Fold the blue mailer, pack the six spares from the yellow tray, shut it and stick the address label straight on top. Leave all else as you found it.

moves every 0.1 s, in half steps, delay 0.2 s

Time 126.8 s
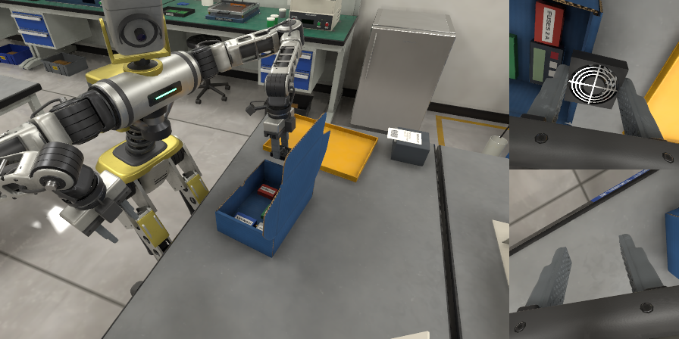C539 R433631363515596523553472580050e355597352 L521645448510599496548499588049e531578520

L442514412
L451538424
L464568442498502499500
L479592466e496544443
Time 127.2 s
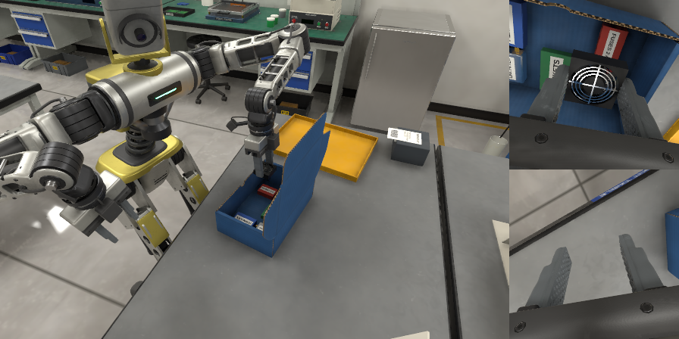C539 R433631363515596523553472580050e355597352 L508647429509599495550499587049e531576496

L493600484e500550467
L499584497e499544478
L500560500
L502532501
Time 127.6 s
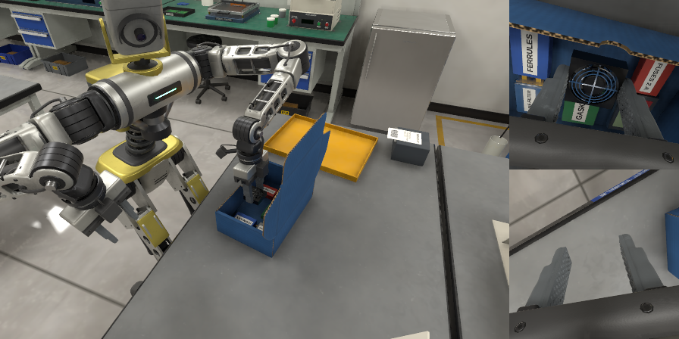C539 R433631363515596523553472580050e355597352 L502664420510599495551500586049e530585482

L502516501500500500512
L502504501
hold
hold
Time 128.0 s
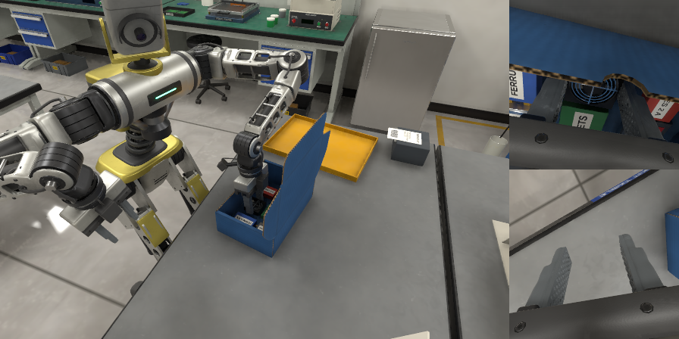C539 R433631363515596524553472580050e355597352 L503673420510599494551500586050e530590480

L500500500
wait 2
R500496500 L500496500
R500484500e500486500 L500484500e500484500
R500468500e500468500 L500468500e500466500
R500454500e501456498 L500454500e500454500
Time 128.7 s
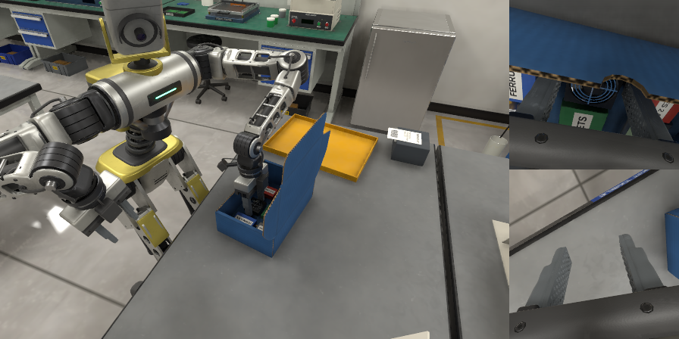C539 R433631363515596524553472580050e355597352 L503673420510599495551500586061e530590481

R500446500e504454498 L500446500e501452503
R500448500e501456498 L500448500e501454503
R500456500e500458500 L500456500e500456500
R500460500e500458500 L500460500e500458500
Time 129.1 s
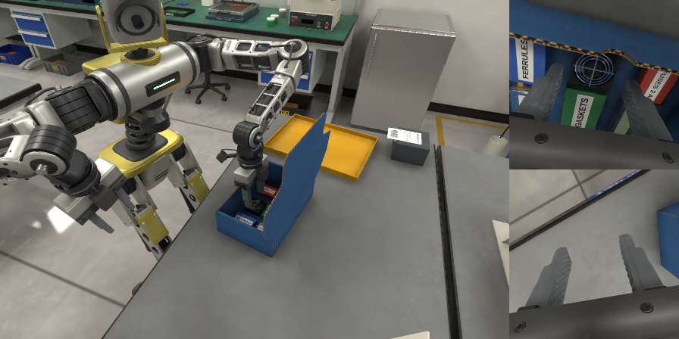C539 R433623363515596523553472580050e355589352 L502666420510599495551500586061e530581481

R500460500e500458500 L500460500e500460500
R500464500e499460502 L500466500e500462500
R500478500e496466502 L500478500e499472497
hold
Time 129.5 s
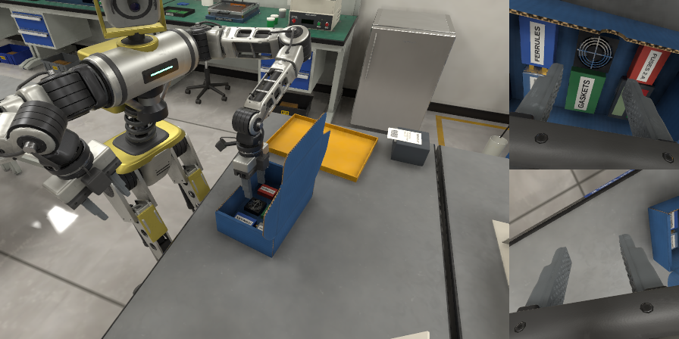C539 R433612363515596523553472580050e355580352 L502655420510599495551500586061e530572481

hold
hold
hold
hold
